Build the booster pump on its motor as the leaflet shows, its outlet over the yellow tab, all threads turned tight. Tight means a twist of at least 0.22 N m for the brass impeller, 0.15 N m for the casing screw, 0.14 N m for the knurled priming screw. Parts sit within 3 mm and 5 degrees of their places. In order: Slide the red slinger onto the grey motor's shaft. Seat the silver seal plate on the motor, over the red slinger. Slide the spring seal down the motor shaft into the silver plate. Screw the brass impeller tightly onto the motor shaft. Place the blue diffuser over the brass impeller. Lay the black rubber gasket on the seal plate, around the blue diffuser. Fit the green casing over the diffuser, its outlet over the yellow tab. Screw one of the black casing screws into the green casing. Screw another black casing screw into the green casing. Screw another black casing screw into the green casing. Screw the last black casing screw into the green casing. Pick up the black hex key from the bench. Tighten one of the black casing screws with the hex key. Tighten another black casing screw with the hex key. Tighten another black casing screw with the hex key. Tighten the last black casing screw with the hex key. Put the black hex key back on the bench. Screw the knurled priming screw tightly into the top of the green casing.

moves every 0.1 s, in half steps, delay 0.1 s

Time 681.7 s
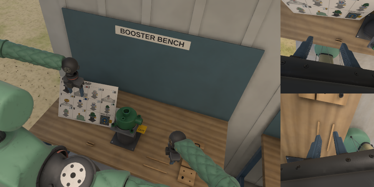C544 R559784403499600503512503401030e589676291 L415736487500600500594500465068e291657491

R553538461499402497500
R552536460499404497500
R549532463499410497500
R536526472499428497500
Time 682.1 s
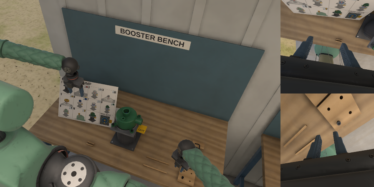C544 R571793396499600501573501432030e587678284 L415736487500600500594500465068e291657491

R524516483499452497500
R511506491498476499500
hold
R498496499
